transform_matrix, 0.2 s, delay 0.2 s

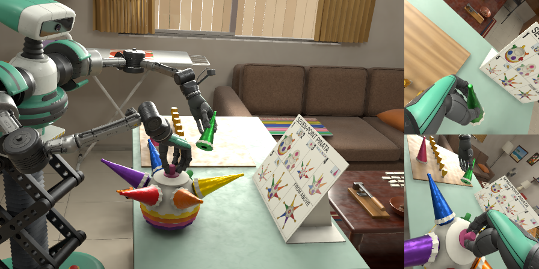R 597 -141 187, 1 1 -100, 45 89 1, 14, tips 15 31 124, 21 60 126, 3 60 125, -13 54 121, -28 56 109. L 627 212 194, 45 -76 -48, -34 -64 69, 25, tips 16 -25 124, 21 -64 125, 4 -67 126, -13 -58 121, -27 -60 109. Base. Camera 977 -1318 801, -22 90 -37, 96 27 7
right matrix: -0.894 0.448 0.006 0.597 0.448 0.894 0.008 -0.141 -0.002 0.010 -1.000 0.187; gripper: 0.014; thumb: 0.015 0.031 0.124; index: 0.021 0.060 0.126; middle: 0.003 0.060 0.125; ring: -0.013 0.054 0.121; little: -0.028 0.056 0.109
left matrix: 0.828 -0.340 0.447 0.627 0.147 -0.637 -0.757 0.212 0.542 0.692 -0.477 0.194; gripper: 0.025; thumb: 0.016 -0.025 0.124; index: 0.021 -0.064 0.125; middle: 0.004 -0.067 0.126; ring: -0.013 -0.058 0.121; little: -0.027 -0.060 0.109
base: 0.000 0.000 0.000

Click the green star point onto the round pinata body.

right matrix: -0.893 0.449 0.006 0.597 0.450 0.893 0.007 -0.142 -0.002 0.009 -1.000 0.187; gripper: 0.000; thumb: 0.015 0.051 0.118; index: 0.020 0.047 0.122; middle: 0.005 0.054 0.123; little: -0.027 0.057 0.109
left matrix: 0.833 -0.423 0.357 0.649 0.152 -0.445 -0.883 0.100 0.532 0.789 -0.306 0.198; gripper: 0.010; thumb: 0.016 -0.045 0.118; index: 0.020 -0.052 0.121; middle: 0.005 -0.058 0.122; ring: -0.012 -0.057 0.121; little: -0.027 -0.061 0.109
